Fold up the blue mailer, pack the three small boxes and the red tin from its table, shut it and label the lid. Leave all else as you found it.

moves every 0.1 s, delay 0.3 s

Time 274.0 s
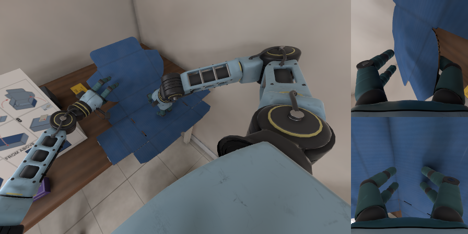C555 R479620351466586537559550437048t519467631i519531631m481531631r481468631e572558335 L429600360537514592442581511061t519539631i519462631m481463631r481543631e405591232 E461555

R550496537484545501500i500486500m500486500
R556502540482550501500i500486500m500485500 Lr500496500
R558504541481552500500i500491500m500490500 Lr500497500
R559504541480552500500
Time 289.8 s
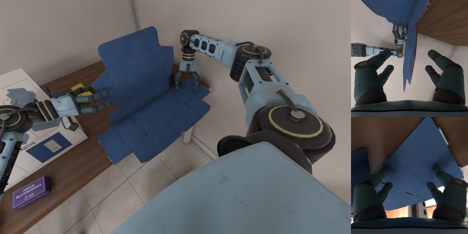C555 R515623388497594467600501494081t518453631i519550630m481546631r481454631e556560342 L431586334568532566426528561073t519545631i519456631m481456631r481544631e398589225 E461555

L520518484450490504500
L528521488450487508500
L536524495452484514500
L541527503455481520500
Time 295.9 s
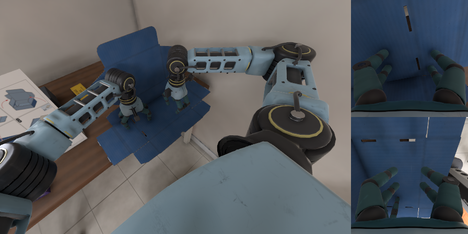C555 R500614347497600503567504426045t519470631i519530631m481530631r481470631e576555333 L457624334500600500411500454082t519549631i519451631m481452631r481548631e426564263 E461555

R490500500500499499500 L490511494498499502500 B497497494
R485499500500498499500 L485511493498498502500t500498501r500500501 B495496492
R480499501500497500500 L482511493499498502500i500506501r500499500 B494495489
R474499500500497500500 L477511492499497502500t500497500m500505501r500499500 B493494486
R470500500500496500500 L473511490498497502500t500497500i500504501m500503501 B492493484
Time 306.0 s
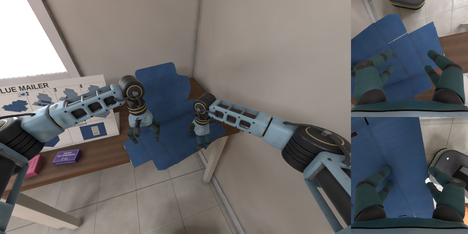C542 R527629352500600502528502404074t519455631i519545631m481546631r481455631e579566296 L468607337509599494401508491069t518543631i519458632m481457632r481542631e404561298 E504542

L489502473
hold
L500501498
hold
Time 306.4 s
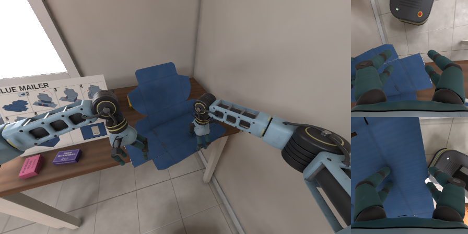C542 R527629352500600502528502404075t519455631i519545631m481546631r481455631e580566296 L461609319519597487403517485069t518543631i519458631m481457632r481543631e388563284 E504542

hold
hold
hold
L499500501
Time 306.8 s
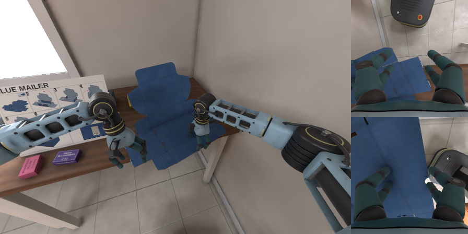C542 R527629352500600502528502404075t519454631i519545631m481545631r481454631e579566296 L460609316520597484403517484069t518543631i519458631m481457632r481543631e387563282 E504542

Rr500496501
hold
Rm500497500
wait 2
R501497498t500502500i500495500m500494500r500503500 L507504516500500501500t500505500i500494500m500495500r500505500
R502486496t500506500i500490500m500489500r500510500 L514507532501500502500
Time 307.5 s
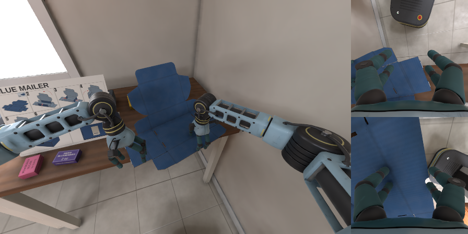C542 R527629352499600502528502404077t519453631i519545631m481545631r481455631e580566296 L460609316520597484403517484069t518543631i519458631m481457632r481543631e387563282 E504542

R503474495t500509500i500487500m500487500r500513500 L522511548501500504500
R505466493501499500500t500512500i500484499m500483499r500518499 L527512554502501506500
R510471487511498502500t500523497i500469493m500470493r500531493e531485489 L530514557503501507500e552500542
R515482483523497505500t500533491i500457482m500457482r500544482 L532515559504500508500e558500539
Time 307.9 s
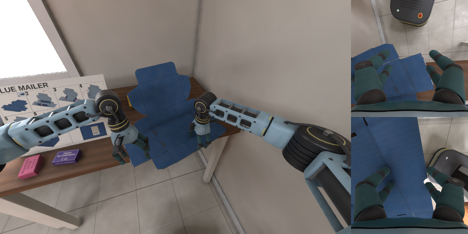C542 R527627351500600500528501404068t519456631i519540631m481540631r481459631e580566295 L463610321519597484403516484078t518547632i519453632m481453632r481546631e390564284 E504542

R520494478534497510500t500502500i500505501m500505501r500495501 L532516560505499508500e562499535
R520501476539496514500 L533515561507498509500e566497530
R514502479530496513500 L533514560509498509500
L531514559510497509500
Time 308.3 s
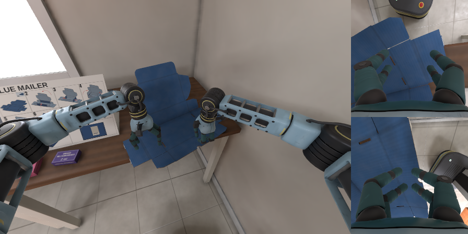C542 R530618348497599516530516406005t519484627i519505623m481506623r481494624e589561292 L472615340511598485402509485079t518548631i519452632m481452632r481547631e405565297 E504542

L526515551510497508500
L521517542509497506500
L513513526507498504500
hold
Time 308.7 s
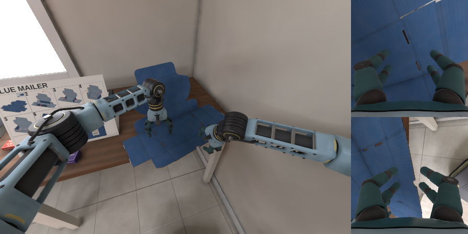C542 R534619343484588545529548417043t519470631i519529631m481529631r481471631e607563279 L481620360502600492401501483079t518548631i519452632m481452632r481547631e427564306 E504542

L502501504
hold
hold
L499500499501500500500
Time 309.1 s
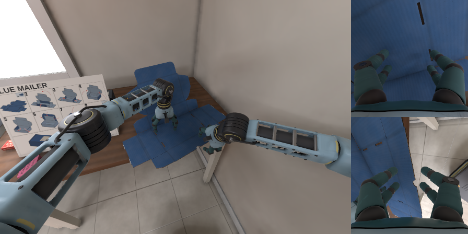C542 R534619343484588545529548417045t519469631i519530631m481530631r481470631e607563277 L486624369498600497402497481079t518548631i519452632m481452632r481547631e443563307 E504542

hold
hold
hold
hold
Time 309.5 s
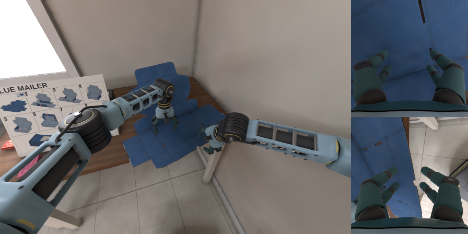C542 R534619343484588545529548417045t519469631i519530631m481530631r481470631e608563278 L486624369498600499402497481079t518548631i519452632m481452632r481547631e443563307 E504542

hold
R500500498 L499499497
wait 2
L499499498
L499499498
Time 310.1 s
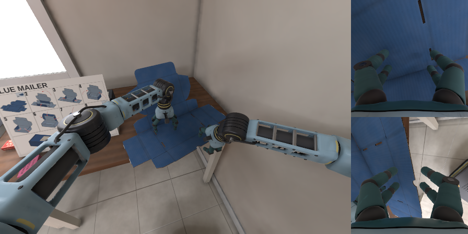C542 R534619343484588545529548417045t519469631i519530631m481530631r481470631e608563277 L486624369498600499402497481079t518548631i519452632m481452632r481547631e443563307 E504542

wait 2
R492506498501501500500 L498507499
R484513497501502500500 L497514499
R478519496502502500500 L497520499
R476520497502502501500 L498520499
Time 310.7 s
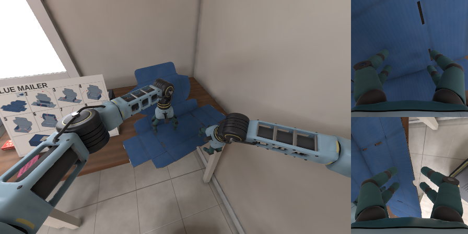C542 R534619342484588545529548417045t519469631i519530631m481530631r481470631e608563277 L486624369498600499402497481079t518548631i519452632m481452632r481547631e442563307 E504542

R480518501 L499514499
R486516506 Lm500499500
R492512508
R496507506500500500500
